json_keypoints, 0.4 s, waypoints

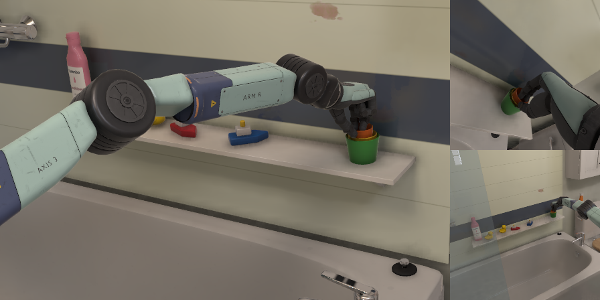R 676 -654 77, 22 -27 -94, 67 -66 35, 4, tips 15 36 124, 24 55 125, 6 57 125, -10 43 56, -22 42 51. Camera -672 -415 612, 92 2 -38, -2 -100 -9
{"arm": {"points": [649.5, -621.3, 189.3, 668.2, -646.0, 72.7, 684.5, -662.0, 81.3], "thumb": [14.8, 36.3, 124.0], "index": [23.6, 54.6, 124.9], "middle": [6.4, 56.9, 124.8], "ring": [-10.4, 43.1, 55.6], "little": [-22.3, 42.4, 50.8]}}

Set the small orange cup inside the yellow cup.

{"arm": {"points": [649.4, -621.4, 196.2, 650.8, -629.1, 70.6, 701.8, -679.0, 97.3], "thumb": [14.8, 11.0, 124.1], "index": [23.6, 82.9, 124.9], "middle": [6.5, 82.9, 124.7], "ring": [-10.2, 41.0, 61.2], "little": [-21.8, 40.7, 54.9]}}
